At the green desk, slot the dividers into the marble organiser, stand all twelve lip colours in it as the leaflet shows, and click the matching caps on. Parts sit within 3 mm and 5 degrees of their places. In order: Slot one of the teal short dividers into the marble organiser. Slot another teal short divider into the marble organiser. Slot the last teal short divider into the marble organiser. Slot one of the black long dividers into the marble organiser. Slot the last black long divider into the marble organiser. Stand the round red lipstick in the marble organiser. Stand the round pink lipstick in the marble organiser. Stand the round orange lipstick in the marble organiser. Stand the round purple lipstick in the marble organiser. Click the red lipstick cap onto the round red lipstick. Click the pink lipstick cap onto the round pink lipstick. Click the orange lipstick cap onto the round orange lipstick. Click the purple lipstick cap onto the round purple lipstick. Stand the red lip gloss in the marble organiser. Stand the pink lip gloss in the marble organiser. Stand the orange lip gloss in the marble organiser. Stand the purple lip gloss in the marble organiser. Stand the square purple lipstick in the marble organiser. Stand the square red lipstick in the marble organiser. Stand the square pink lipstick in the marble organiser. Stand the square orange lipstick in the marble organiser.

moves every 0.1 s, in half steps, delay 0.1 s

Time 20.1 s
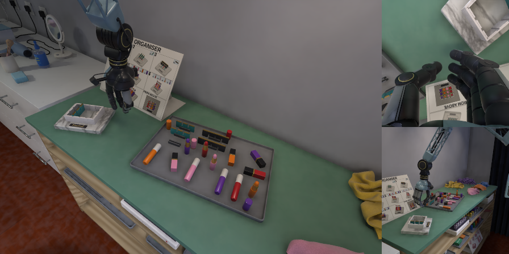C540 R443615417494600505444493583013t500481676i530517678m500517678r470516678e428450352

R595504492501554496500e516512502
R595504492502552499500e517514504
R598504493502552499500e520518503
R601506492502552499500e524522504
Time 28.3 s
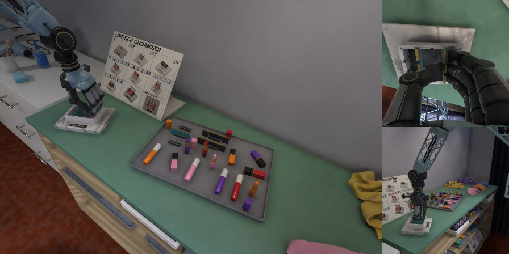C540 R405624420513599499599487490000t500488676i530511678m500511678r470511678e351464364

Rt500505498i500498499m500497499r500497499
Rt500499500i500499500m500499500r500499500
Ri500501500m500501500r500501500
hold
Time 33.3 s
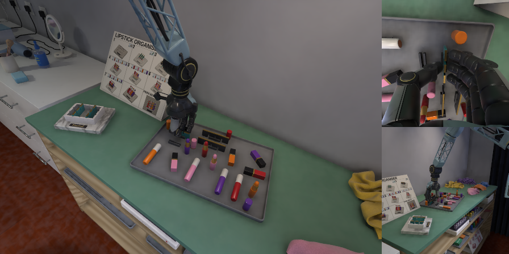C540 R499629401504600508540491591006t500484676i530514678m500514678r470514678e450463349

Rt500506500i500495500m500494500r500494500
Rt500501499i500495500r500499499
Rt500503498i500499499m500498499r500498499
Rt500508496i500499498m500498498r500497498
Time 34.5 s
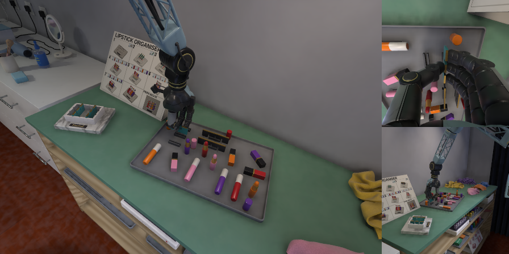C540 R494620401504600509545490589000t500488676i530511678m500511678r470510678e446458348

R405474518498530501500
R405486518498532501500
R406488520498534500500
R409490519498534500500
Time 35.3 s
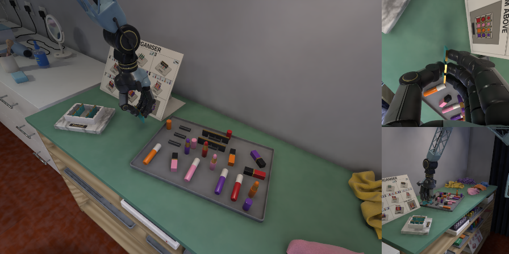C540 R455613409507600505582491556000t500488676i530511678m500510678r470510678e408448358

R416496516500536500500
R416496516500536500500
R413496518500534500500
R411498517500534500500
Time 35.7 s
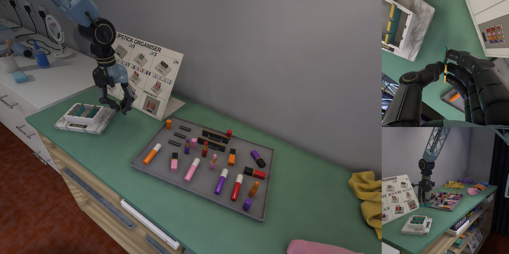C540 R437612413509600503594491532000t500488676i530511678m500510678r470510678e388449360

R409500517499534498500
R407500518499534498500e393522499
R403500519500532498500e399522494
R405504518500528498500e408522490
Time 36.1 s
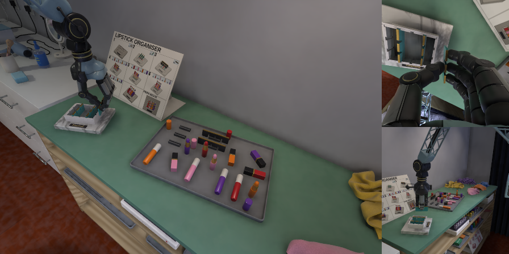C540 R416612417510599500599490506000t500488676i530511678m500510678r470510678e366452360

R412508515500524498500e418524490
R434514510500518500500e442522494
R459516506502510500500
R484512504500504500500
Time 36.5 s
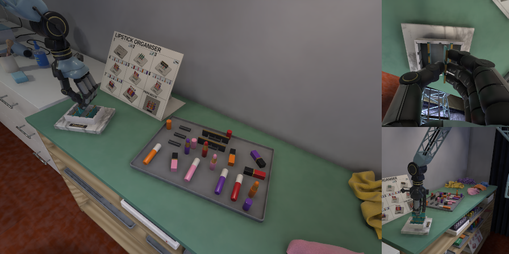C540 R399614420511599499599489489000t500488676i530511678m500510678r470510678e349457359

hold
hold
hold
hold
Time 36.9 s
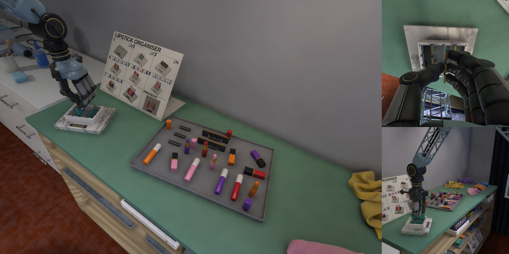C540 R398615420511599498599489488000t500488676i530511678m500510678r470510678e347459359

hold
R498502500
R499506498500498498500
R499510498501496496500
R498510500501496496500
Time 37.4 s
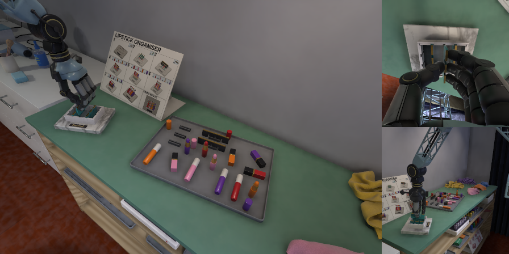C540 R398616420512599499599488490000t500488676i530511678m500510678r470510678e347459359

R500510500
R500512500
R500512500
R500510500
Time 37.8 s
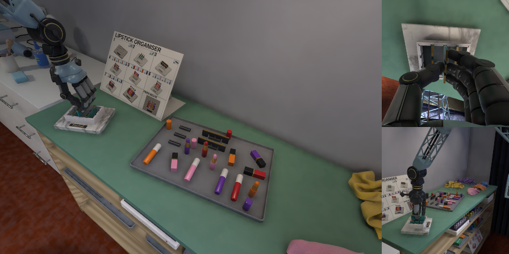C540 R398619420513599499599487491000t500488676i530511678m500510678r470510678e346461360

R500510500t500510496i500494497r500495498
R500508500
R500504498
R500502498
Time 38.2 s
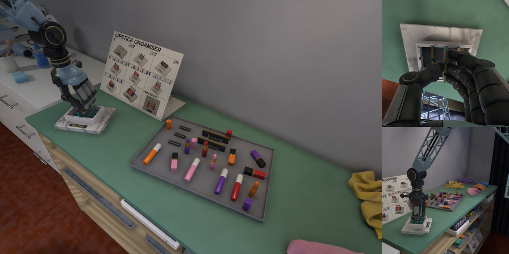C540 R398621420513599499599486491000t500488676i530510677m500510678r470510678e346462361

hold
hold
Rt500506498i500497499m500497499r500497499
Rt500501500i500499500m500499500r500499500
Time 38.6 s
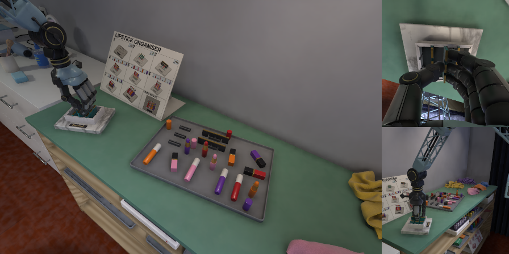C540 R398621420513599499599487491000t500488676i530511677m500510678r470510678e346463361

Rt500499500i500501500m500501500r500501500
hold
Rt500499500i500501500m500501500r500501500
Ri500501500m500501500r500501500
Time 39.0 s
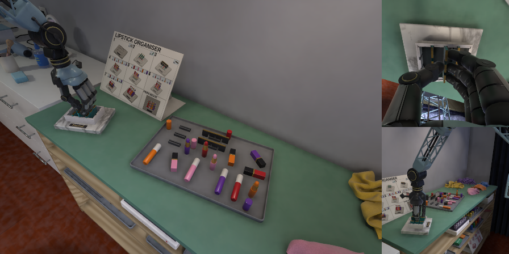C540 R398621420513599499599487491003t500486677i530512678m500512678r470511678e346462361

Rt500496500i500504500m500504500r500504500
Rt500494499i500505500m500505500r500505500
Rt500496499
Ri500502500
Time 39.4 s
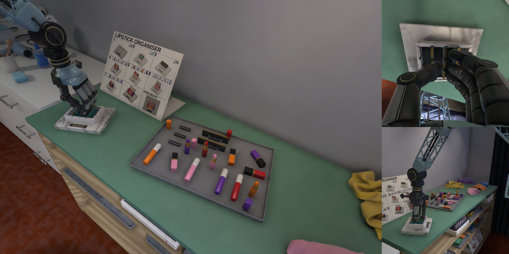C540 R398621420513599499599487491010t500483676i530516678m500515678r470515678e346462361

Rt500498500
hold
R500492500
R502476500
R519466497500496500500
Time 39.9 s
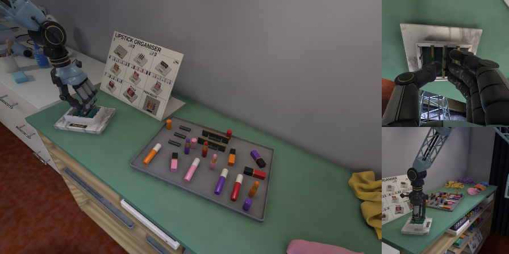C540 R398620420513599499599487491013t500481676i530517678m500517679r470517679e346462361

R553466492498490501500
R585472488498484501500t500501500
R600482485500480502500
R603492484500476502500
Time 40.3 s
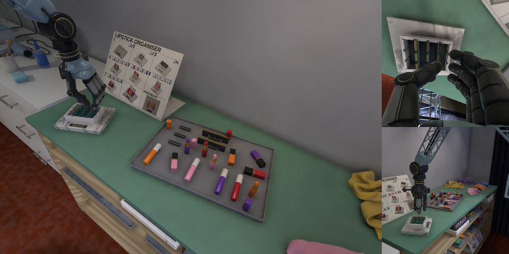C540 R411613418513599500599487500013t500481676i530517678m500517679r470517679e354456360

R605496484498474501500
R605498484498474501500e592490510
R603500484500472502500e593492506
R601502484500472502500t500499500
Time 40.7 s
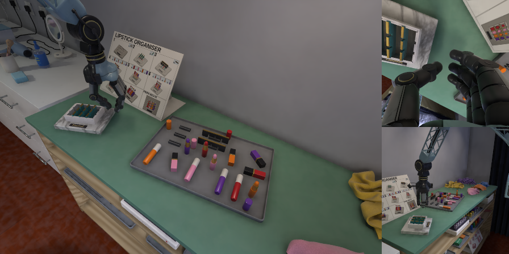C540 R433612415511599501597489520012t500482676i530517678m500517679r470517679e375452362

R601502484500472502500
R600502485500470502500
R598502485500468502500
R598504485501470502500
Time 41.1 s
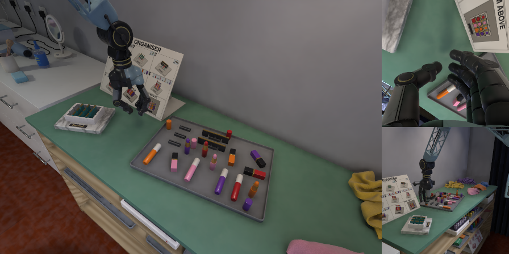C540 R455613411509600502590490542013t500481676i530517678m500517679r470517679e396452362

R598504485502470500500
R598504485500470500500
R596504485500470500500
R598506485502470500500
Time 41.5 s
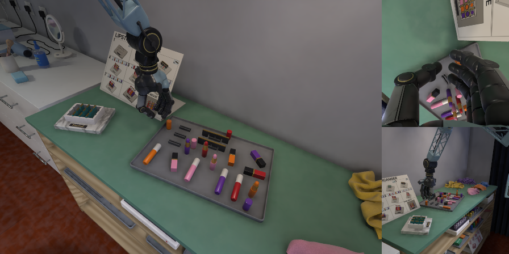C540 R477614408508600504578491562013t500481676i530517678m500517679r470517679e417453358

R601508484501470502500
R601508484501470502500
R600506485502472500500e578524476
R601508484502474499500e574528477
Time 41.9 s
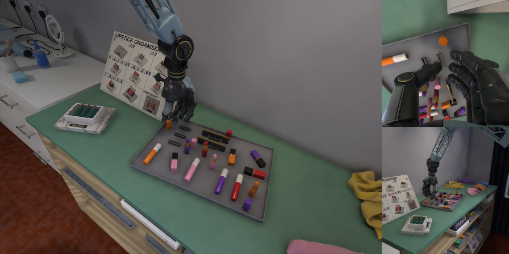C540 R499616405505600506562492578013t500481676i530517678m500517679r470517679e437457353

R603512484500476498500
R603512484500478500500
R596514485502480500500
R581518487502484499500
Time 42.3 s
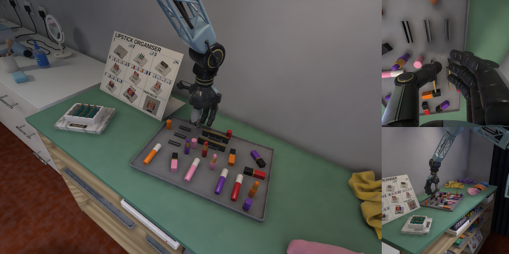C540 R521618402504600507547492588013t500481676i530517678m500517679r470517679e453464348

R556520491502488499500
R530516495
R513508497
hold
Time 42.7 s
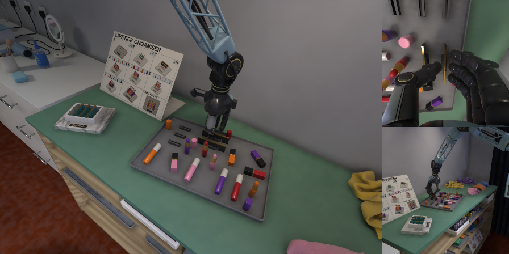C540 R532622400503600509540491591013t500481676i530517678m500517679r470517679e464471344

hold
hold
R498512501
R497524503
R499530504
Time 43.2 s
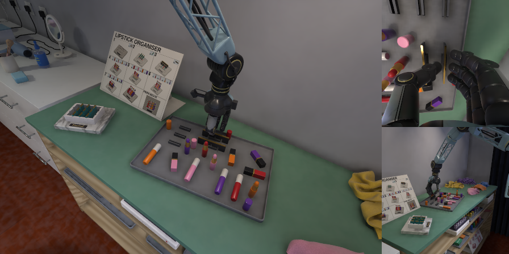C540 R532623400504600509540490591013t500481676i530517678m500517679r470517679e464472344

R500524502
R498514500
R500504500
hold
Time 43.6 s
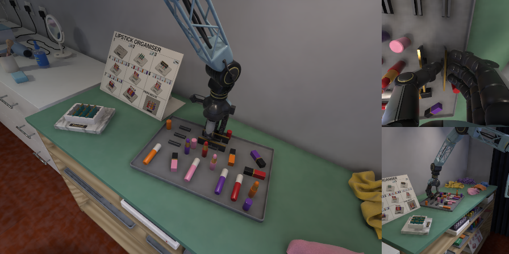C540 R531628400504600509540491591013t500481676i530517678m500517679r470517679e465476345

hold
Rt500503500i500497500m500495499r500495499
Rt500504500i500496500m500494499r500494499
Rt500504500i500496500
Rt500504500i500495500m500495500r500495500
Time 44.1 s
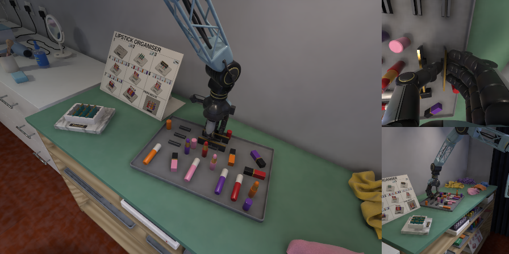C540 R531628400504600509540490591006t500483676i530514678m500513678r470512678e465476345

Rt500504500i500495500m500496500r500496500
Rt500504500i500495500m500496500r500496500
Rt500501500i500501500m500499500r500499500
Rt500504498i500499499m500498499r500498499
Rt500507496i500497498m500497498r500496498
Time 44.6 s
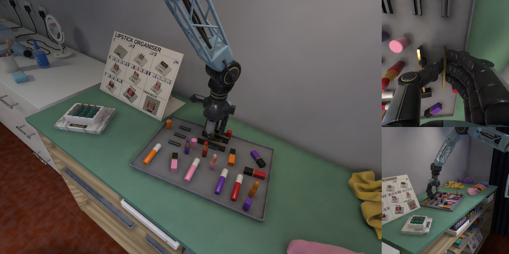C540 R531628400504600509540490591001t500485676i530511678m500510678r470510678e465476345

Rt500509496i500495498m500495498r500495498
R500490500
R500474500m500495498r500495498
R483458502
R453452507500498500500
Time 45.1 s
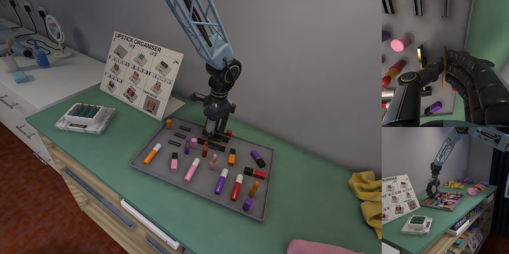C540 R531626400504600509540490591000t500486675i530510677m500509678r470509678e465474345

R427456513500496500500
R408468514498496500500
R399478518498494500500
R395484517500494500500
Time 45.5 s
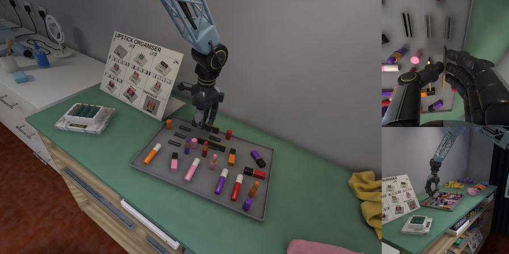C540 R517617403504599509538490592000t500486675i530510677m500509678r470509678e455463345

R397486518500494502500
R397488518500492502500
R395492517500492502500e437472515
R393492517500492500500e434474517
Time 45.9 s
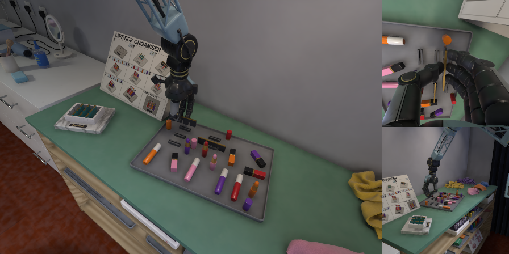C540 R494614407503599510533490594000t500486675i530510677m500509678r470509678e443454347

R393492517498492500500
R397492518498492501500
R395494517500492502500
R395492517500492500500
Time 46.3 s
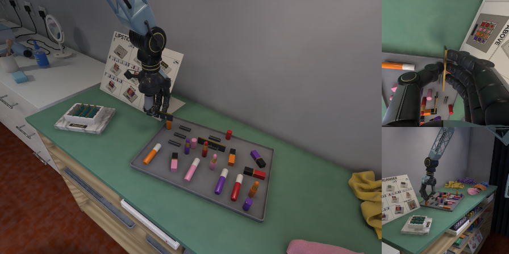C540 R471612410503600509528490596000t500486675i530510677m500509678r470509678e429449351

R393494515500492500500
R393496517500492502500
R397496518500494502500
R397496518500492500500
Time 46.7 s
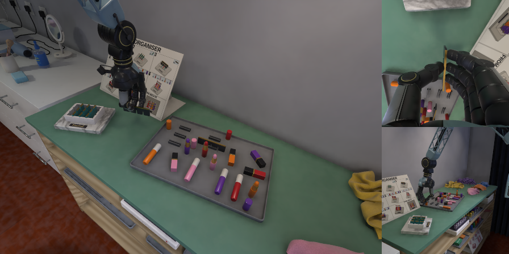C540 R448611414502599510522490597000t500486675i530510677m500509678r470509678e416445353

R395496517500492500500
R393496517500494502500
R395498517500494502500
R395498517500494500500
